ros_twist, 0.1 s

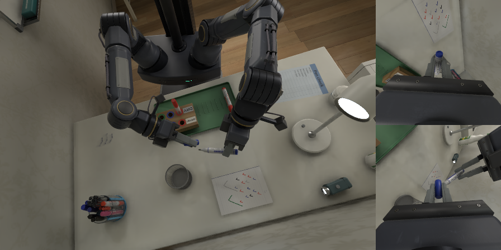R 614 146 184, 19 77 -60, 17 58 80, 16. L 636 255 196, 41 -30 -86, 86 -18 47, 15. Base. Camera 776 246 774, -35 -18 -92, -6 98 -17

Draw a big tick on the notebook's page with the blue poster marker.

right_twist: {linear: {x: -0.025, y: 0.061, z: -0.044}, angular: {x: -0.46, y: -0.41, z: 0.29}}
right_gripper: {position: 0.000}
left_twist: {linear: {x: 0.033, y: 0.006, z: -0.028}, angular: {x: 0.50, y: -0.41, z: -0.29}}
left_gripper: {position: 0.000}
cmd_vel: {linear: {x: 0.000, y: 0.000}, angular: {z: 0.00}}
